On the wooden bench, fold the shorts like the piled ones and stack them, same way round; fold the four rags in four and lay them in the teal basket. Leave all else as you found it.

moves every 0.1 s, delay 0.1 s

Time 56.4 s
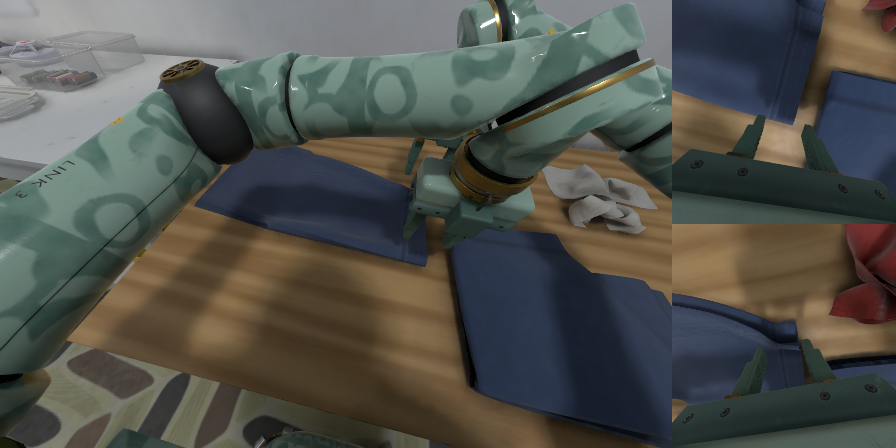C550 R541569340490599502598510482049e588531282 L533569301493598516597511479051e467526307 E512550

R503505487 L499504497
R503506485 L499505497
R503506485e511511495 L499505497
R503507487e510511495 L499505497
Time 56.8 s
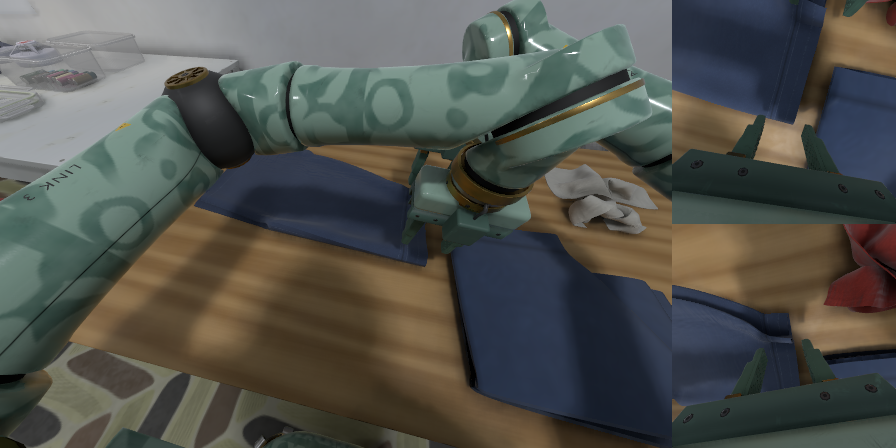C550 R543572335490599503598510482049e593533279 L532572300493598516597511479051e467528308 E512550

R502509490 L499506498
R501512493 L499508498
R501513498 L499510499
R502510505 L500509501e500501500
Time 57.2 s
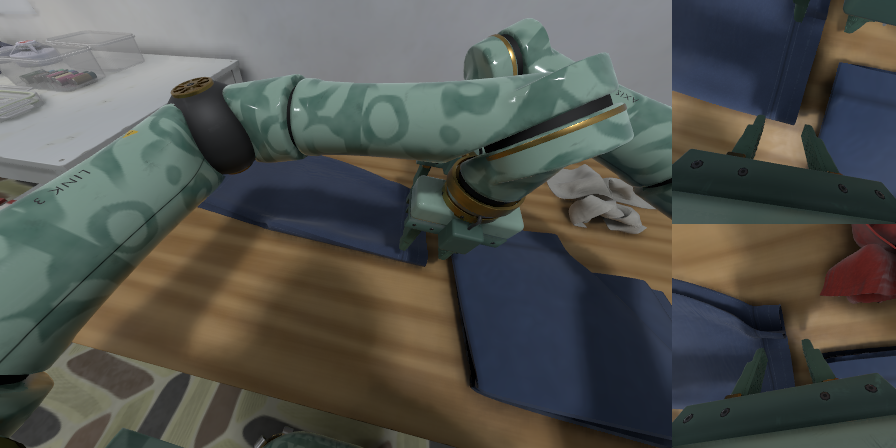C550 R543576331490599503598510482049e596538277 L532575299493598516597511479051e467530308 E512550

R502507510 L501507502e499498500
R502505513 L500504501
R501504514 L500504501
R497503511 L500505501
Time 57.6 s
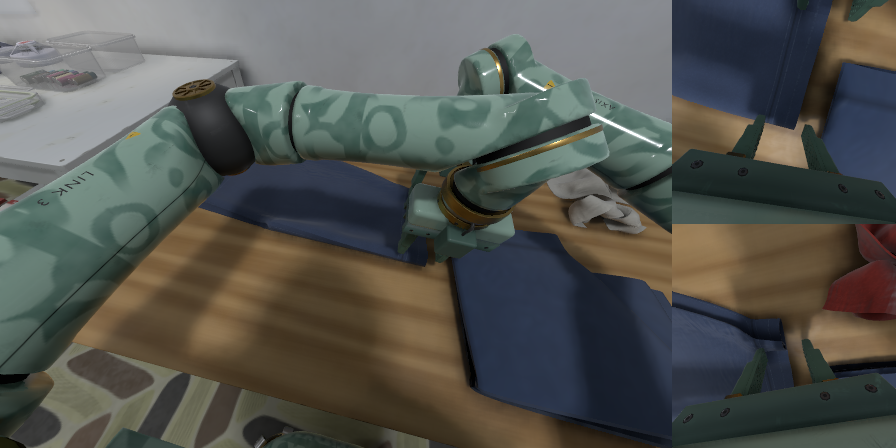C550 R544580336490599502598510482049e595539278 L532578300493598516597511479051e466531308 E512550

R493501507 L500506501
R491500504 L500505500
R492500502 L500504500
hold
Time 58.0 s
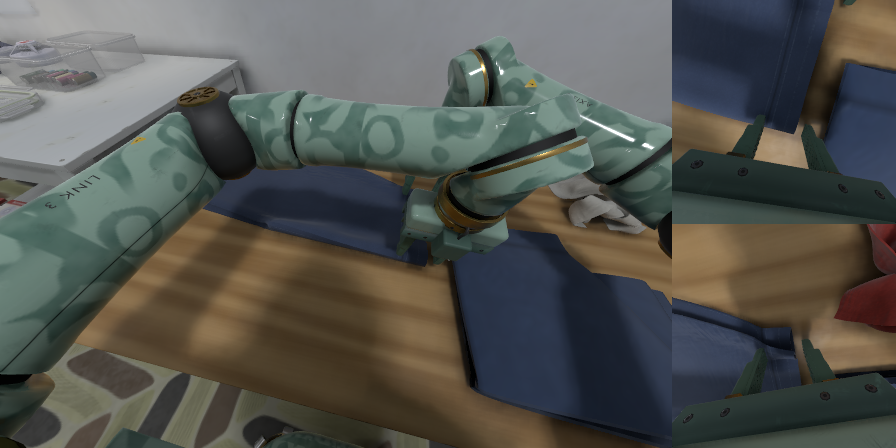C550 R542581339490599502598510482049e591539280 L532581301493598516597511479051e466532308 E512550

R499499499
hold
hold
R499499497
R499499495 L499500499499500500500
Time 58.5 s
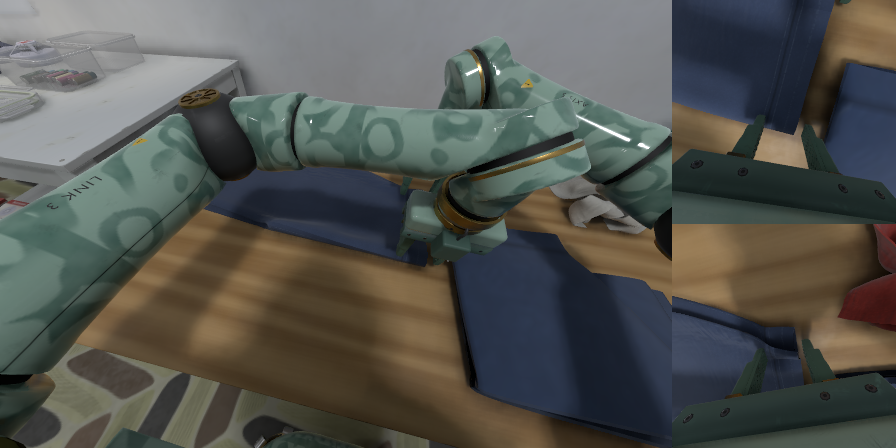C550 R541581339490599502598510482049e590539281 L532581301493598516597511479051e466533308 E512550

R498499492
R497499491 L500499499499500500500
R497498490 L500499499498500501500
R498499490 L499500499
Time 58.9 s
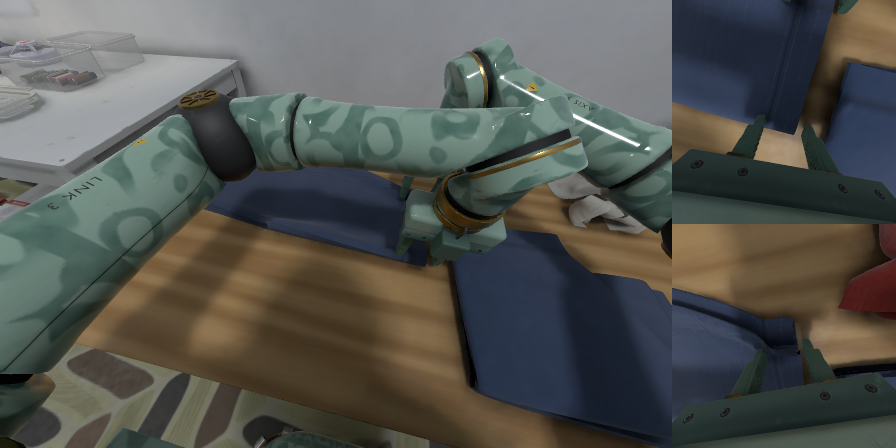C550 R540581336490599503598510482049e591540280 L532581301492599514597510479051e466533308 E512550

R498502492 L499502499499500500500
R498504494 L499504499
R499506497 L500506500
R500508499 L500507499
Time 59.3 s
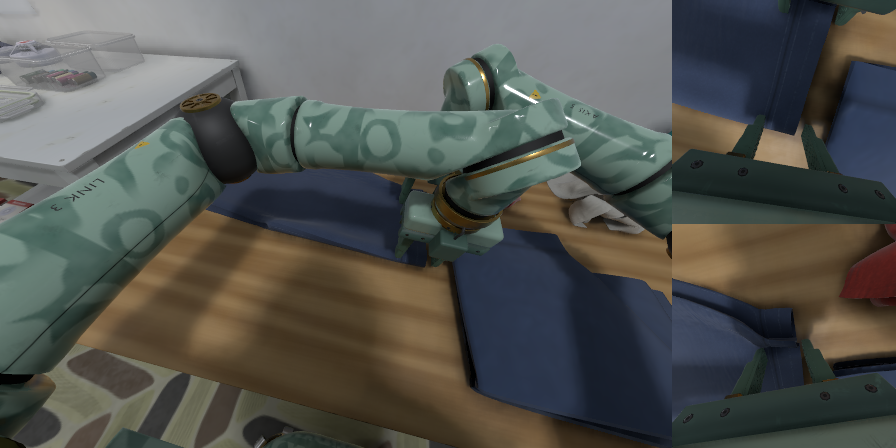C550 R539582333490599503598510482049e593541279 L532582301492599513597511478051e466534308 E512550

R500507499 L500506499
R499505499 L500504499
hold
R500501500 L500501500
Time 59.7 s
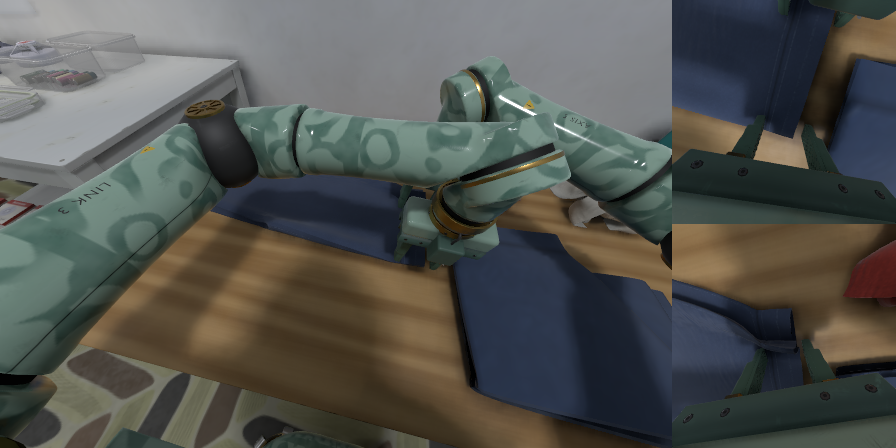C550 R539585333490599503598510482048e593543279 L532585301492599513597511479051e466535309 E512550

hold
hold
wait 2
R500501499500500502500 L500500500500500502500
R500501499500500504500 L500501500501499504500
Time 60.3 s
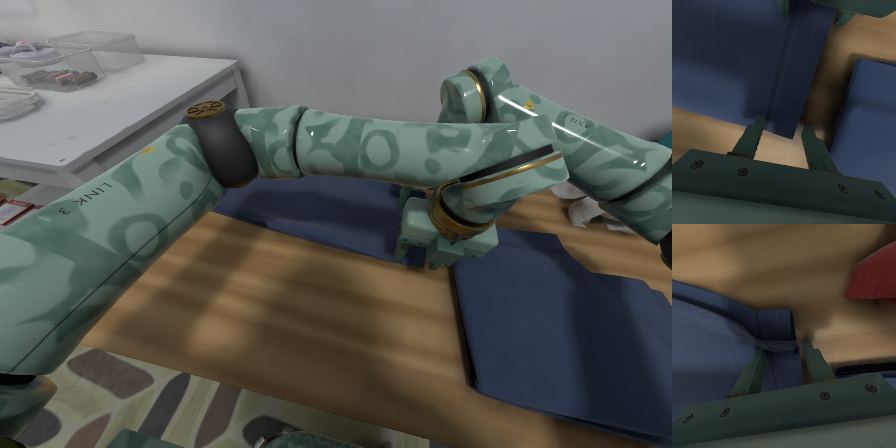C550 R539585333490599503598511482049e593543279 L532585301492599513597511479051e466536309 E512550

R500501499501500505500 L500501499501499504500
R500502499501500504500 L500502500501500504500
hold
R499503500500500501500
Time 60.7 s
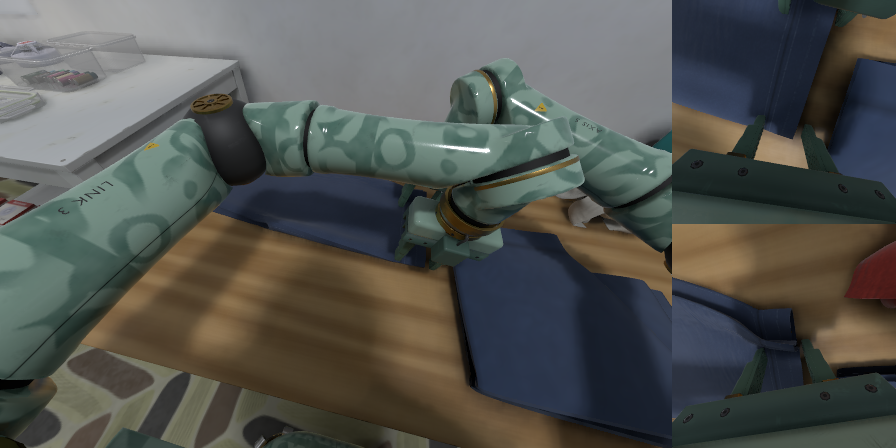C550 R540584333484599504597517482048e596545278 L532585301486598514596517479050e469533308 E512550

L499503500500500501500
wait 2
R500503499499500498500 L500503500500500498500
R500502499499500496500 L500503500499500496496
R499501500499500497500 L499502500499500497500
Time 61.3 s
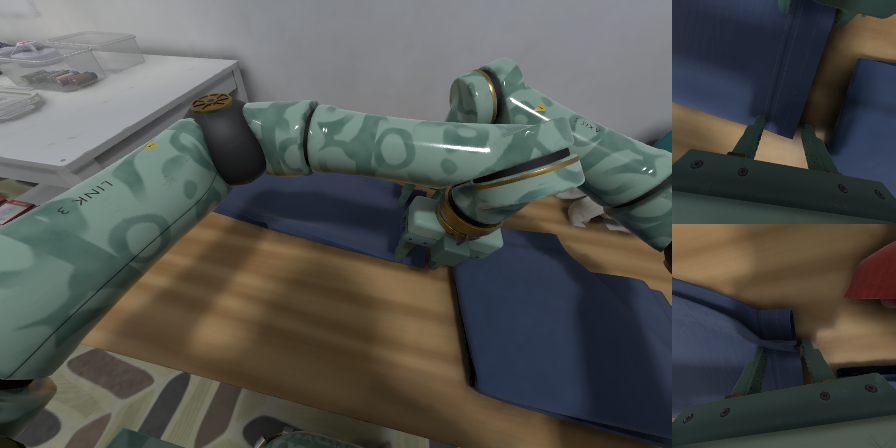C550 R540584333486599503597514482048e595544278 L532585301488598513597514479049e467535308 E512550

R499501500499500498495 L499501500500500498497
R498500500 L498501500
R497500500500500500494 L497501500500500500496
R498501500501500501500 L497501500500500501500
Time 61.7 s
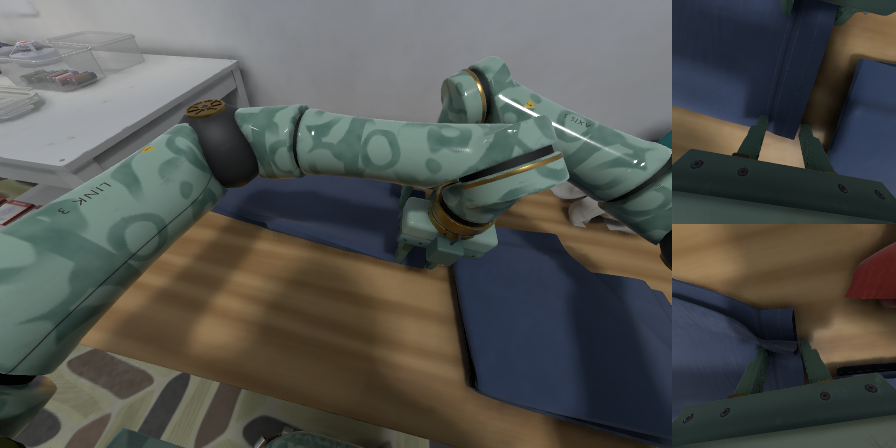C550 R539584333489599502598511482044e593543279 L532585301491599513597511479044e466535309 E512550

R498501500501500501495 L497500500500500501497
R497500500500500501500 L497500500500500502500
R497500500500500502496 L498501500501500502496
R498501500 L498501500501500502500
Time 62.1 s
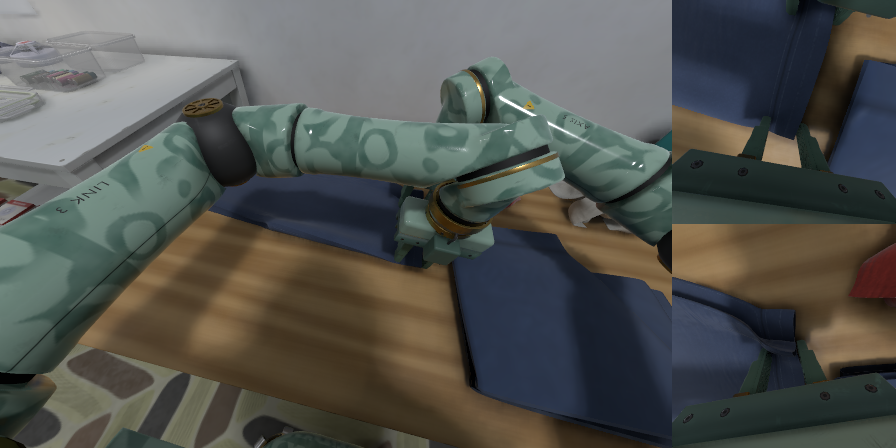C550 R538584333487599503597513482033e593544279 L530585301489599513597513479033e466534309 E512550

R498501500501500502496 L497501500500500502496
R497500500501500502500 L496501500500500503500
R497501500500500502496 L497501500501500503496
R497501500500500503500 L497501501501500503500
